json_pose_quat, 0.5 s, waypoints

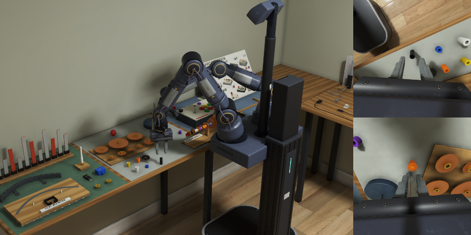R 480 291 74, 27 7 -96, -25 97 0, 19. L 255 466 77, 0 0 -100, 50 87 0, 32. Base. Camera -1454 1953 1372, 66 -61 -44, -68 -73 0
{"right": {"position": [0.480, 0.291, 0.074], "rotation": [0.140, -0.126, 0.982, 0.016], "gripper": 0.019}, "left": {"position": [0.255, 0.466, 0.077], "rotation": [0.000, 0.257, 0.966, -0.002], "gripper": 0.032}, "base": [0.000, 0.000, 0.000]}

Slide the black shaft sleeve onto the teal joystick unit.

{"right": {"position": [0.479, 0.293, 0.038], "rotation": [0.136, -0.126, 0.982, 0.019]}, "left": {"position": [0.256, 0.465, 0.035]}}
